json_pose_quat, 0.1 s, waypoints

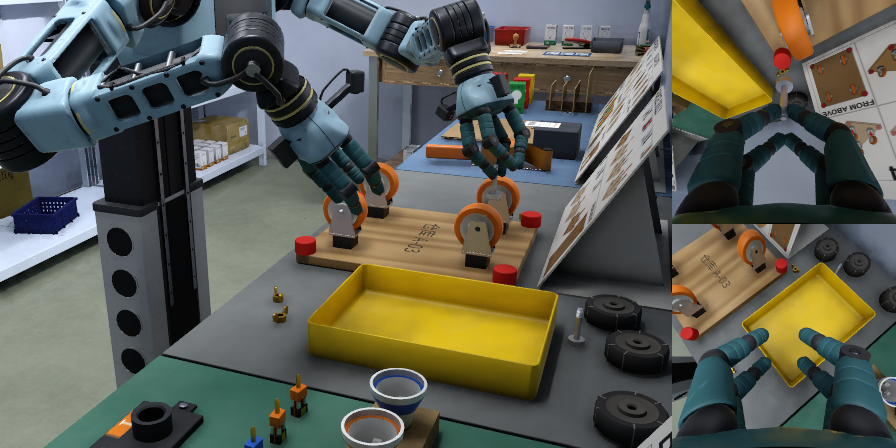R 424 -297 1050, 36 47 -81, 77 -64 -3, 30, tips 19 -23 131, 19 23 131, -19 23 131, -19 -23 131. L 572 -66 1039, 43 -25 -87, 50 86 0, 2, tips 19 9 131, 19 -10 131, -19 -5 131, -19 7 130. Base. Camera 727 -1110 1316, -35 87 -34, 93 37 -1
{"right": {"position": [0.424, -0.297, 1.050], "rotation": [0.145, -0.861, -0.401, -0.275], "gripper": 0.030, "thumb": [0.019, -0.023, 0.131], "index": [0.019, 0.023, 0.131], "middle": [-0.019, 0.023, 0.131], "ring": [-0.019, -0.023, 0.131]}, "left": {"position": [0.572, -0.066, 1.039], "rotation": [0.246, 0.252, 0.933, -0.069], "gripper": 0.002, "thumb": [0.019, 0.009, 0.131], "index": [0.019, -0.010, 0.131], "middle": [-0.019, -0.005, 0.131], "ring": [-0.019, 0.007, 0.130]}, "base": [0.000, 0.000, 0.000]}

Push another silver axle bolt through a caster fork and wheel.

{"right": {"position": [0.424, -0.298, 1.050], "rotation": [0.146, -0.861, -0.401, -0.276], "gripper": 0.031, "thumb": [0.019, -0.024, 0.131], "index": [0.019, 0.024, 0.131]}, "left": {"position": [0.572, -0.067, 1.040], "rotation": [0.247, 0.249, 0.934, -0.071], "gripper": 0.000, "thumb": [0.019, 0.002, 0.128], "index": [0.019, 0.001, 0.126], "middle": [-0.019, 0.004, 0.127], "ring": [-0.019, -0.001, 0.127]}, "base": [0.053, 0.045, -0.002]}
